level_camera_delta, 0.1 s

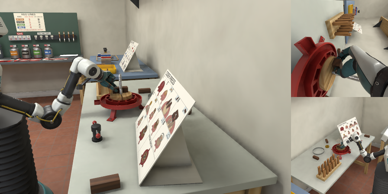R -169 335 1097, 70 69 21, -27 -2 96, 25, tips 15 26 124, 24 66 125, 6 67 125, -10 43 56, -22 42 51. Base. Camera 454, 0 33 94, 100 0 0

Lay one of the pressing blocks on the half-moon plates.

R500501500500500500502t500498500i500502500m500502500r500500500l500500500 B500500500
